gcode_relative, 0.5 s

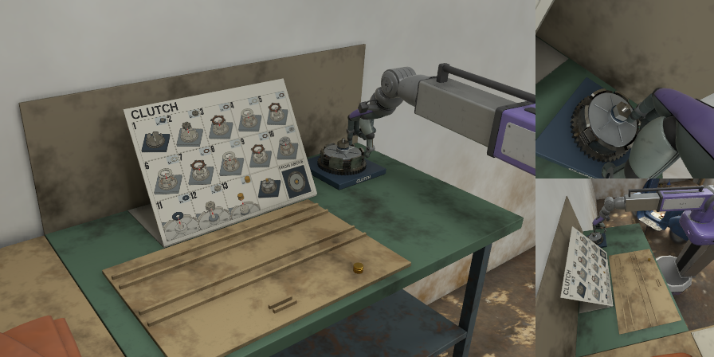R 837 23 86, 0 0 -100, 100 0 0, 39, tips 15 10 122, 12 91 121, 6 36 86, -9 31 78, -18 32 70. Base. Camera -259 863 656, 80 -42 -44, -46 -89 1

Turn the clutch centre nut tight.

G91 G1 X9.5 Y25.7 Z-0.1 A0.0 B0.0 C0.0 S34.2
M100 (index) 1.3 1.6 0.5
M100 (base) -0.2 0.1 0.0
